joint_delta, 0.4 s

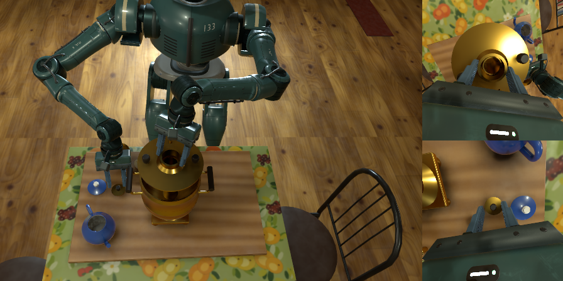R joints 64 49 -81 102 -123 69 46, 509 -210 67, 33 6 -94, 19 -98 0, 38. L joints 97 8 -75 69 -99 92 37, 568 -20 334, 27 -15 -95, -40 -92 3, 62. Torso joints 375. Base. Camera 1142 31 1152, -61 5 -79, -3 100 9

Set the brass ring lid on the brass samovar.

R477491491480477473502500 L474510487524485477512490
